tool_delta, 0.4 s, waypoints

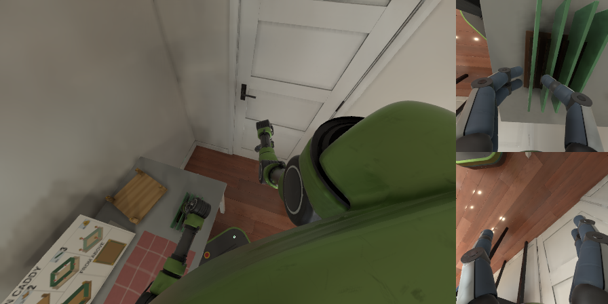R 242 888 541, 0 100 0, -50 0 87, 126, tips 0 -75 146, 12 74 147, -12 74 147. L -189 913 175, 0 100 0, -95 0 32, 30, tips 0 24 146, 12 -23 147, -12 -23 147. Base. Camera 1799, 0 84 54, 100 0 0

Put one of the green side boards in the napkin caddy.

R500500500500500500500 L500501531500499500485t500492500i500508500m500508500 B500500500
